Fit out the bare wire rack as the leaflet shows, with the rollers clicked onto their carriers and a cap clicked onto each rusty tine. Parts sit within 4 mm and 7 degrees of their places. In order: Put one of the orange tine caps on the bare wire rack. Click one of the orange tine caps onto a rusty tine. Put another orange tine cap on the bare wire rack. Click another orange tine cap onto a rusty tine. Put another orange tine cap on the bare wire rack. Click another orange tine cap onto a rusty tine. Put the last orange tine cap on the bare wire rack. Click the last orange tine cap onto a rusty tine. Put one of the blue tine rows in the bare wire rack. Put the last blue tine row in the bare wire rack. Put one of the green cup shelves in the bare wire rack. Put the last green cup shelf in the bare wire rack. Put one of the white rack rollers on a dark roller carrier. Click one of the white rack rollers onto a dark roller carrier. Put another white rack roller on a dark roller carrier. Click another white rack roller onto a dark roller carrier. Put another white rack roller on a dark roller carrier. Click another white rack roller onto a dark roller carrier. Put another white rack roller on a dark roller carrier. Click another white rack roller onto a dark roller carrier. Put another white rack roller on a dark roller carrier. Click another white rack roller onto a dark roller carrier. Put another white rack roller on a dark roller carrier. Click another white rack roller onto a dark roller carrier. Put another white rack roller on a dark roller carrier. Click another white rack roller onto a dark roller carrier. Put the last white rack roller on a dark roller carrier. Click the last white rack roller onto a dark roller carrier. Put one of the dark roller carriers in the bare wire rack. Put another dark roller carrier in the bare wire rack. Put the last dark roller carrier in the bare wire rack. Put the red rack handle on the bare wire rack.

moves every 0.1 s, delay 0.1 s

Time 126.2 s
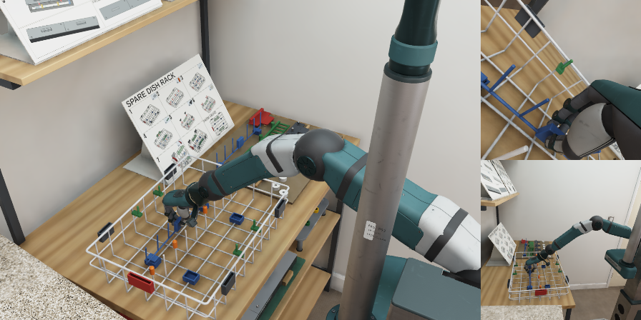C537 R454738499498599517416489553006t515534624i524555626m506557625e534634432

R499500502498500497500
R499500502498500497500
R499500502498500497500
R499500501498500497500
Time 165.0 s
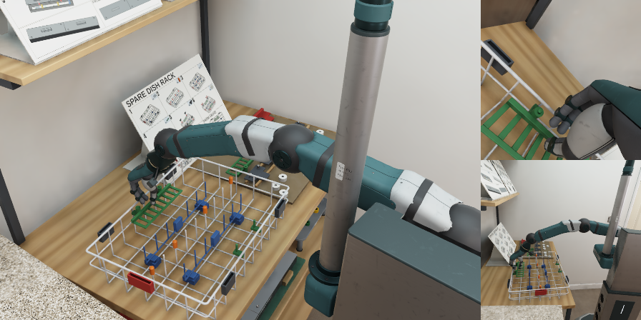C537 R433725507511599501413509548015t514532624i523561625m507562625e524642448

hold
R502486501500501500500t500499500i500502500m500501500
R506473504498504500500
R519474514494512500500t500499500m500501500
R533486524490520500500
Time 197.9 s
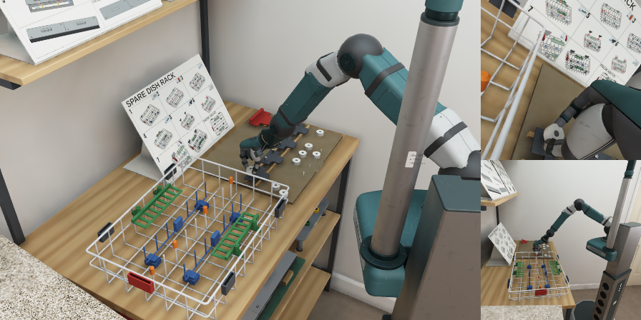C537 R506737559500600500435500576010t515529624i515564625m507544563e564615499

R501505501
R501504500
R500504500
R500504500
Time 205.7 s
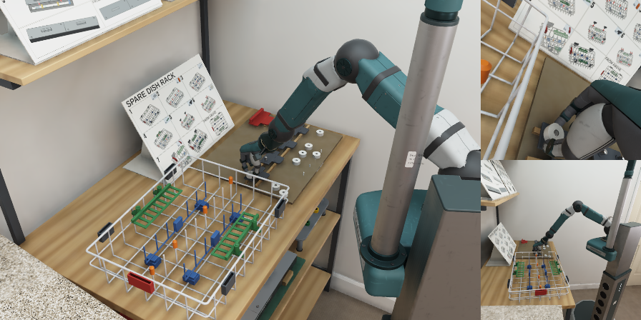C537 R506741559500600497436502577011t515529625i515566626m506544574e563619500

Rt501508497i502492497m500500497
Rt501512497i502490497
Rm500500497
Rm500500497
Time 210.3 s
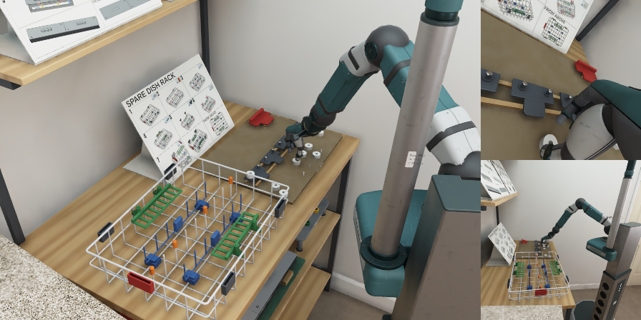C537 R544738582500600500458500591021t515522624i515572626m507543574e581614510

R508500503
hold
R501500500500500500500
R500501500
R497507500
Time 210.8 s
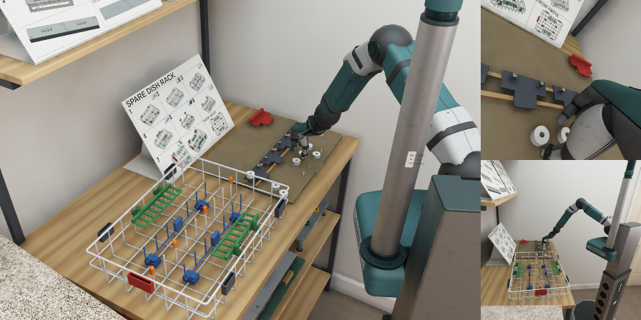C537 R547738583500600500460500592021t515522624i515572626m507543574e583614511

R494514500500499500500
R495518499
R498517500
R500511499
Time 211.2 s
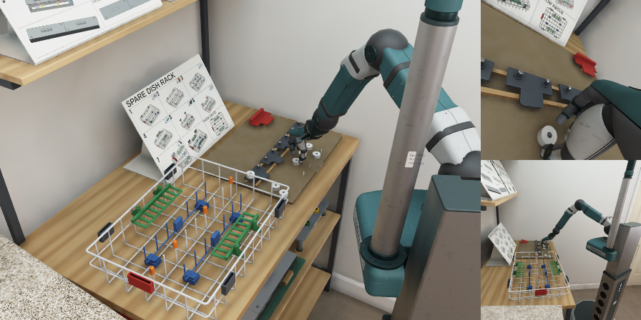C537 R545743583500600500459500591021t515522624i515572626m507543574e582618512

hold
hold
R500500500
Rt500505500i500494500
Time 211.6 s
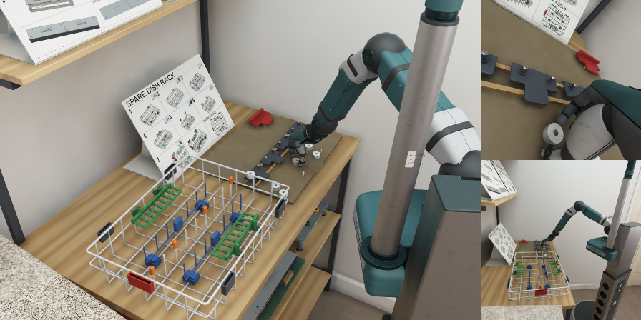C537 R545745583500600500459500591021t515522624i515572626m507543574e581620513

hold
Rt500505500i500494500
Rt500504500i500494500
Rt500504500i500494500
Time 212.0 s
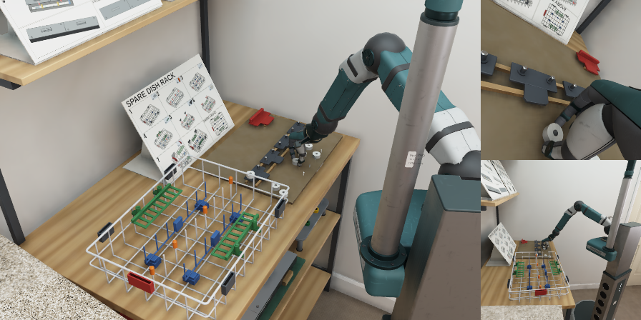C537 R545745583500600500459500591013t515527624i515567626m507543574e581620513

Rt500501500i500497500
Rt500505499i501494498
Rt501510497i502489496m500500497
Rt501514496i502487495
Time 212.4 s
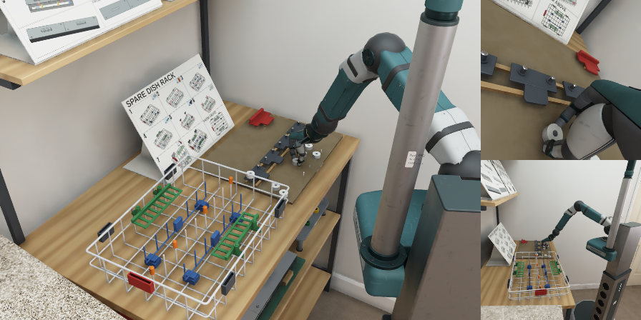C537 R545745583500600500459500591011t515528625i515564626m507543574e581620513

Ri502488496m500500497
Ri502487496m500500497
Rm500500497
Rm500500497
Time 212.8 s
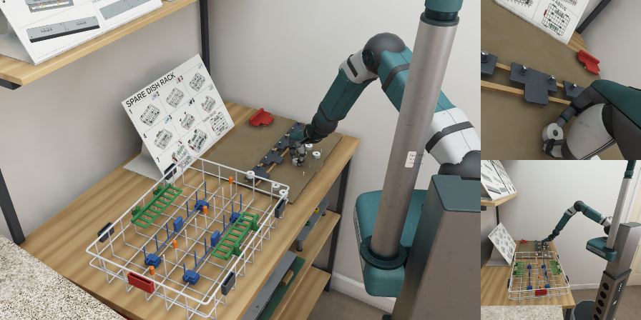C537 R545745583500600500459500591010t516529624i516564625m507544570e581620513

R500498500
R499488500m500500497
R495478498500499500500
R481477494500496500500m500500497
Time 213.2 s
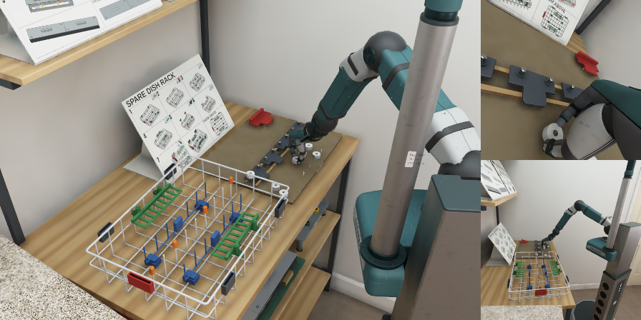C537 R545744583500600500459500591010t516529624i516564625m507544567e581619512

R465483490500493500500
R454488487500491500500
R450489483500491500500m500501499
R451490480500491500500
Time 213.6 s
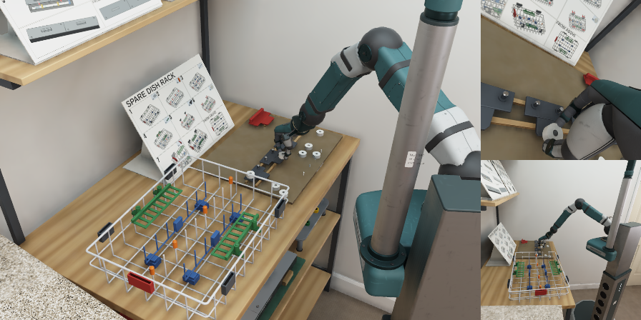C537 R531736578500600500450500587010t516529624i516564625m507544564e577614508

R454492480500492500500
R465503485500494500500
R478513490500496500500
R490513494
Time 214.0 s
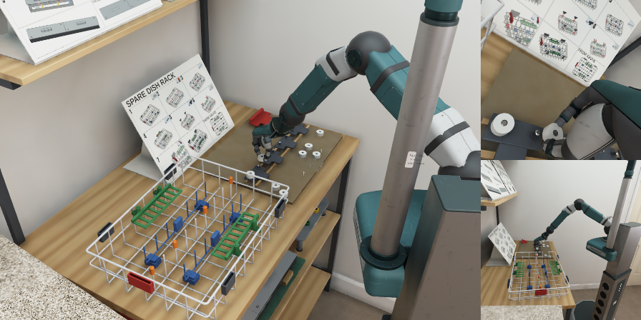C537 R515735572500600500441500581010t516529624i516564625m507545563e569615504

hold
hold
hold
R499501500498501500500
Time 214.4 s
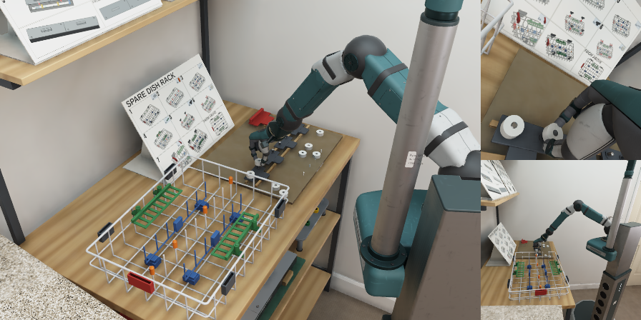C537 R513737571500600500440500580010t516529624i516564625m507545563e568618504

R498502500496502499500
hold
hold
hold
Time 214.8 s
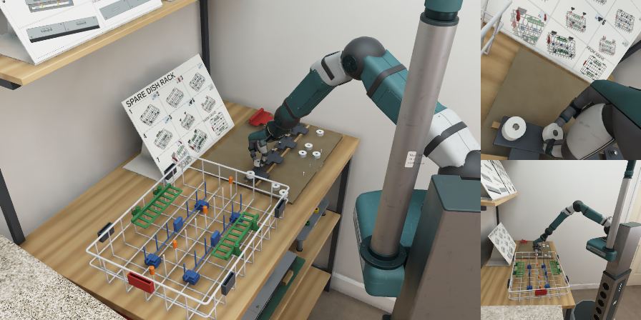C537 R513738571501600496442504581010t516529624i516564625m507545563e567619504

R500499501500500499500
R500500502499499499500
R500500501
hold
hold
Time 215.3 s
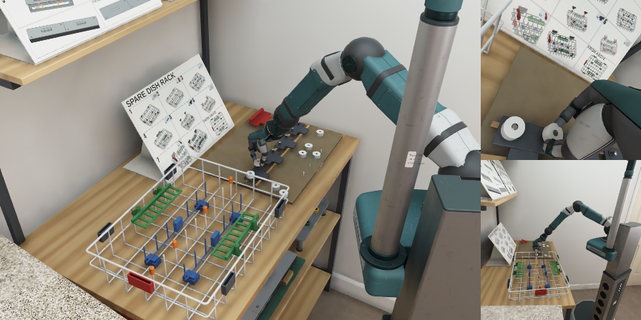C537 R513738571502600496441505581010t516529624i516564625m507545563e567619504

R501501500
R501503500
R501505500500500501500
R500505500
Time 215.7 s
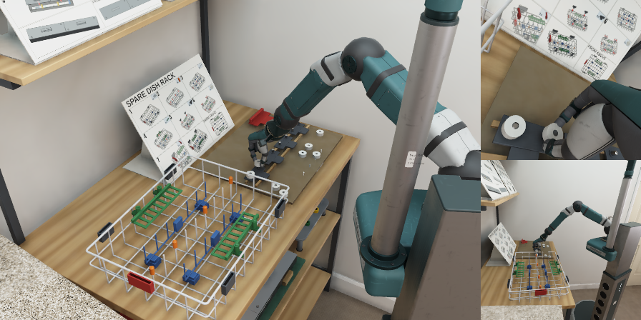C537 R513738571502600496441505581010t516529624i516564625m507545563e567619504

R500505500500500500500
R500504500
hold
hold
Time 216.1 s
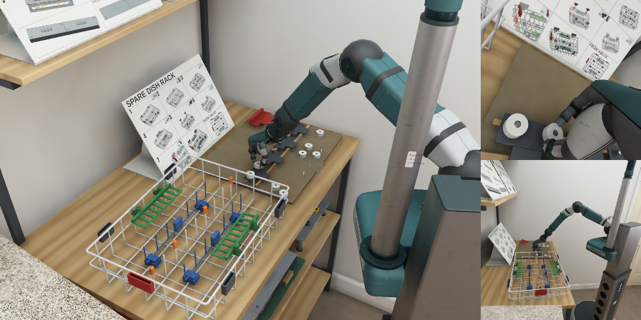C537 R513740571502600496442505581010t516529624i516564625m507545563e567621505

hold
R500501500t500507499i500494499
R500502500t500499500i500499500
R500501500t500498500i500502500
R501497500501500501500t500496500i501503500
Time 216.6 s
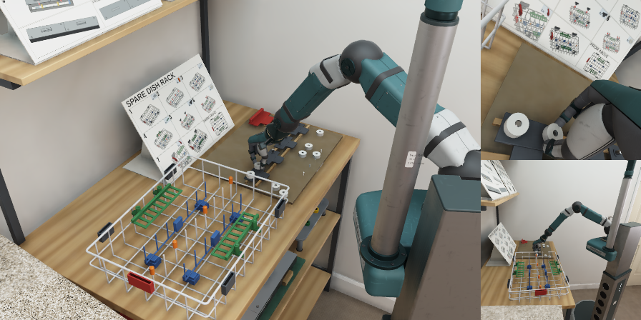C537 R513741571502600496442504581012t516527625i515565625m507545563e566621505

R501493499503500502500
R500491497504500503500m500500501
R500494497503500502500i500502500m500499505
Ri499502500m500498507
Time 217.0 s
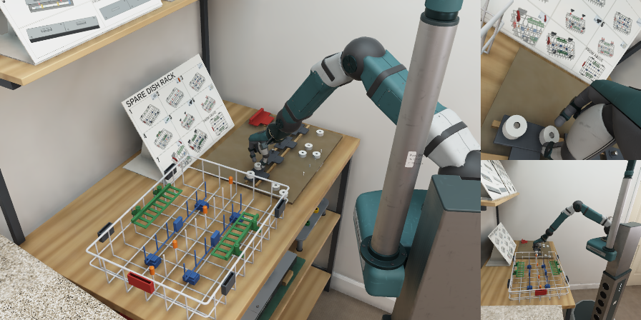C537 R513738570499600500441500581017t515524625i516568625m507545564e567619504

Rm499499507
R500500500500500500500m499500506
Rt500507500i500494500m499501504
Rt500513500i501488500m500501503
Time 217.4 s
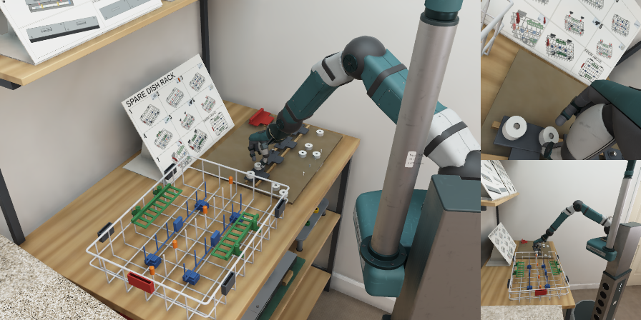C537 R513738570498600500441499581017t515524625i515570626m506543572e567618504

Rt500505500i501494500
Rt500510497i501490497m500500499
Rt500504500i500496500m500500501
Rt500511497i501489497m500500499
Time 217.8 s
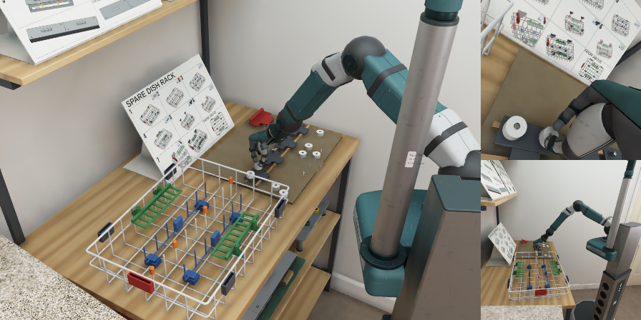C537 R513738570499600500441499581003t516534624i516560625m506544574e567618504

Rt502520492i504480491m500500497
Rt500498501i500502501m500500501
Rt500499501i500501501m500500498
Rt500497501i500503501m500500497
Rt499497501i499503501m500500501
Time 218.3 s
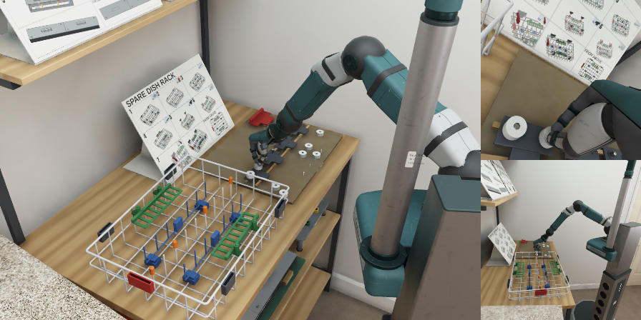C537 R513738570499600500441499581000t515539623i516554625m506544573e567618504

Ri499503501m500500502
Rt500498501
Rm500500501
Rm500500501
R500501500
R500502500
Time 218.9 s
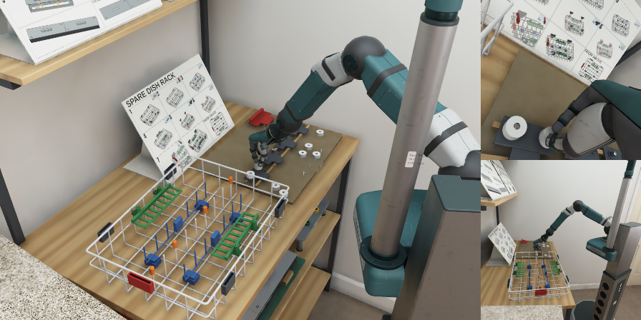C537 R513738570499600500441499581000t515536625i516557625m506544574e567618504

R500504500
R500506500
R501508500
R501510500
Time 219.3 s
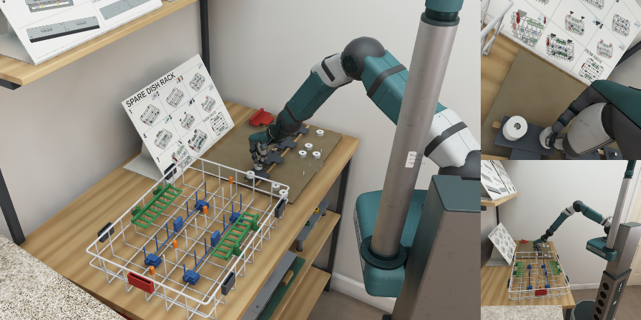C537 R512739571498600501441498581000t515536625i516556625m506544574e567619504

R501512499
R501514499t500501499i500502501
hold
R502513499t500502499
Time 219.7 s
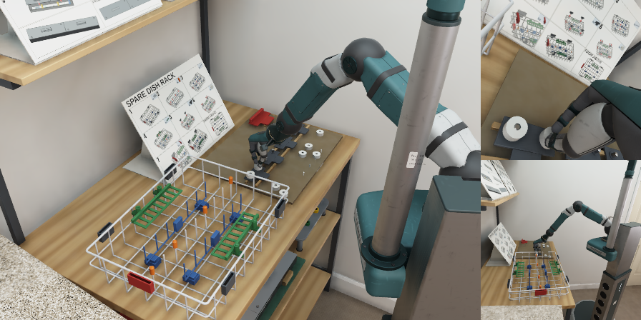C537 R512739571498600501441498581000t515536625i516555625m506544574e567620504

R502509499i499504501
R502504498t500503500
R502501499
R502498500t500502500i500504501
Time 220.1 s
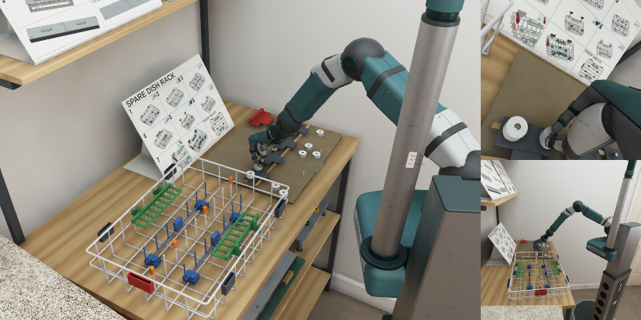C537 R512739571498600501441498581000t515536624i516556625m506544574e567619504

R501497500
Rt500499500i500502501
Ri500499500
Ri500497499
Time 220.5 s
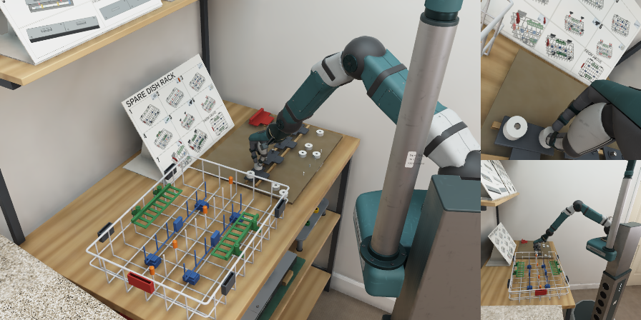C537 R513738570498600500441499581000t515538624i516560626m506544574e567618504

Rt500494500i499503499
R500501501498500498500t500485500i499513499
R500501502495500497500
R500501502496500497500
R500500501
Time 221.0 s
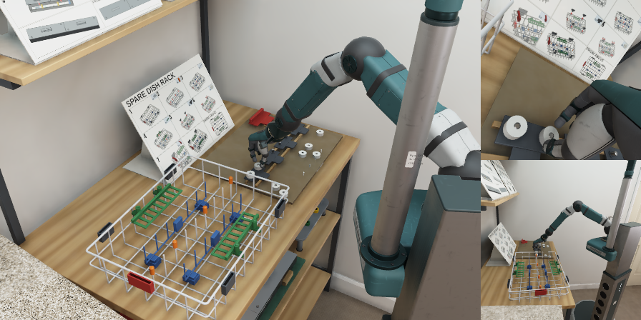C537 R513738571501600497441503581015t515526624i515568625m506544574e567619504

hold
hold
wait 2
R500502500
R500503500
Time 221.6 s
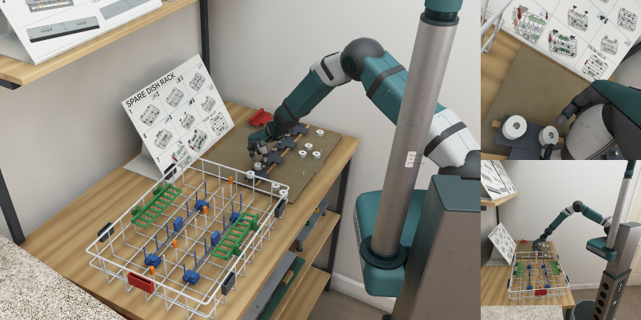C537 R513738571502600496441505581020t515522624i515571625m506544574e567619504

R500505500
R500506500
R500507500
R500505500
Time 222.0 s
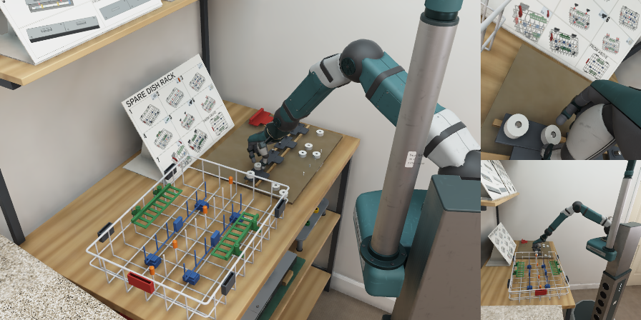C537 R513740571502600496441505581020t515522624i515571625m506544574e567621505

hold
hold
hold
Rt500506500i500496500
hold
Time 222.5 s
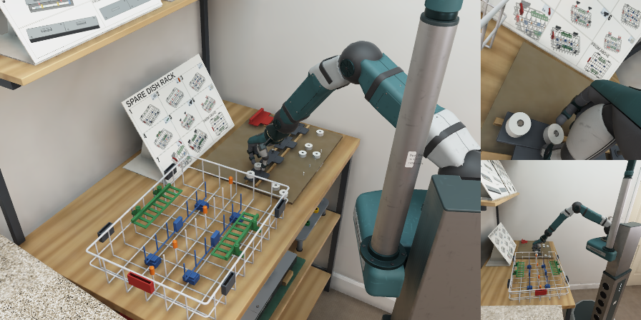C537 R513742571502600496441505581020t515522624i515571625m506544574e566622505

hold
Rt500504500i500496500
Rt500504500
Rt500499500i500496500
Rt500502499i500498499
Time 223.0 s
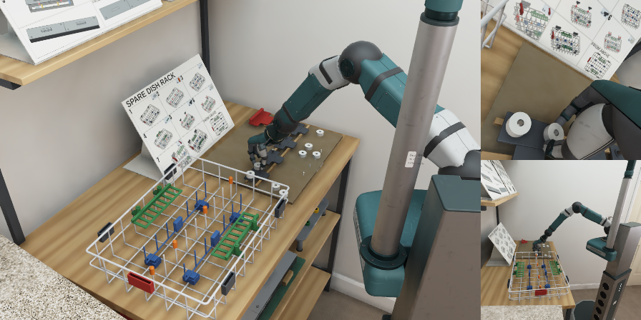C537 R513742571502600496441505581012t515528625i515567625m506544574e566622505

Rt501507498i501494498m500500498
Rt501511497i501492498m500500497
Rm500500497
Ri501492498m500500497
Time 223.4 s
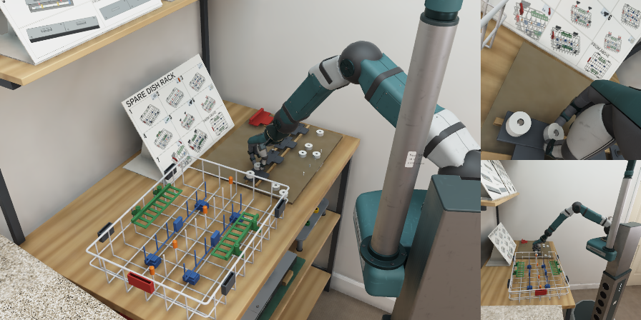C537 R512742571502600496441505581010t515529624i515565625m506544572e566622505

Ri501491498m500500497
Rm500500497
Rm500500497
R500499500
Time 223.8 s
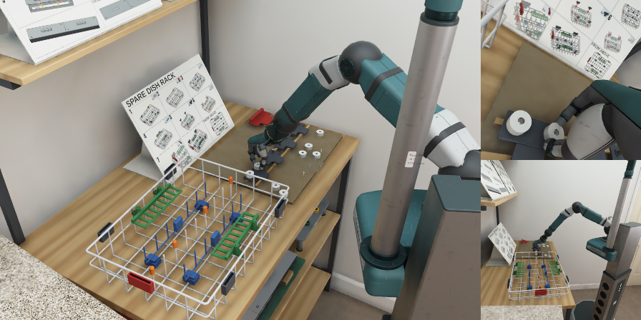C537 R512742571502600496441505581010t515530624i515566625m506544569e566622505

R500497500m500500497
R500495500
R501493500m500500497
R501494500
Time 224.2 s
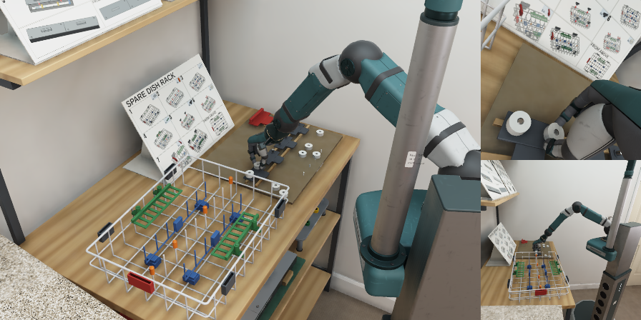C537 R512741571502600496441505581010t515530624i515565625m507544565e566621505

hold
Rm500501499
hold
hold
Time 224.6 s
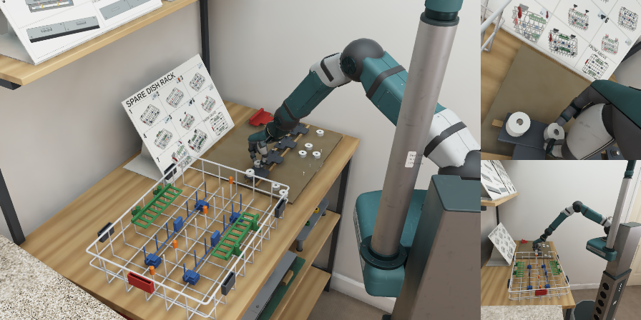C537 R513739571502600496441504581010t515530624i515565625m507544563e567620505

R500504500
R500508500
R500507500
hold
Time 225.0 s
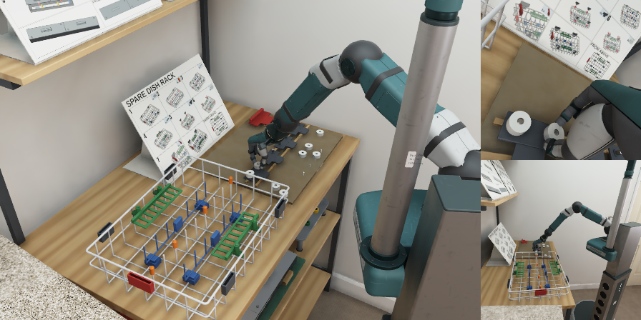C537 R513741571502600496441505581010t515530624i515565625m507545563e566621505

R500500499
hold
hold
hold
Rt500504499i501495499
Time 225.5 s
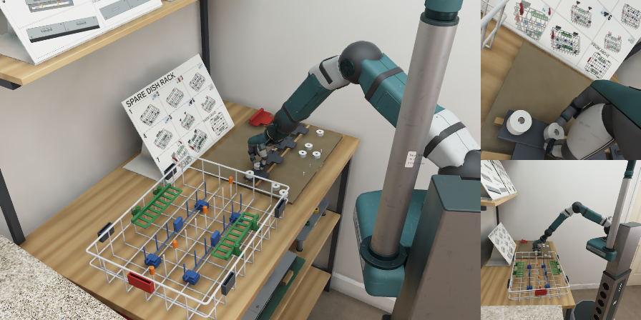C537 R513742571502600496441505581010t515530624i515566625m507545563e566622505

Rt500499500i500499500
Rt500498500i500502500
Rt500496500i500504500
Rt500496500i500505500
Rm500500501
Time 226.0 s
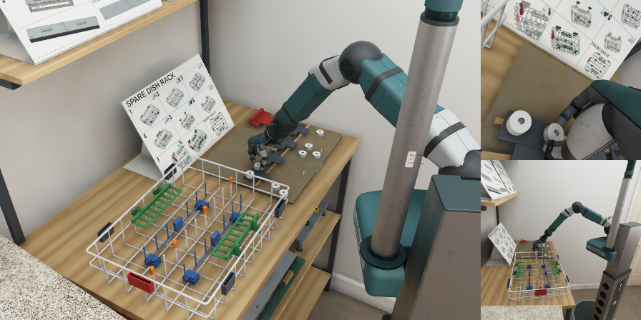C537 R513742571502600496441505581014t515527624i515568625m507545563e566622505

Rt500497500m500499505
Rm500498507
Rt500498500m500499507
Rm500500506
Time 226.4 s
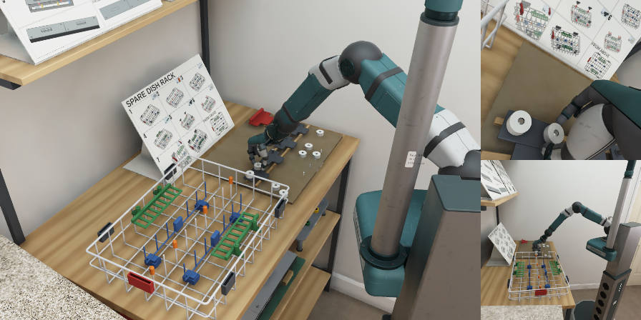C537 R513742571502600496441505581019t515523624i515571625m507544567e566622505

Rm500500502
Rm500500502
Rm500500502
R502494502500501500500
R505483505
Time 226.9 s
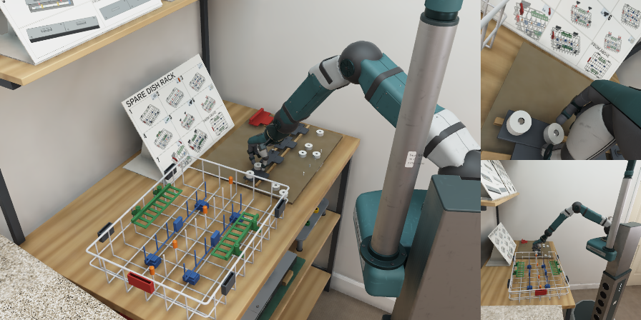C537 R513742571502600496441505581020t515522624i515572625m507543573e566622505

R513480513501503500500
R525488523501506500500
R534498531501508500500
R538502534501508500500
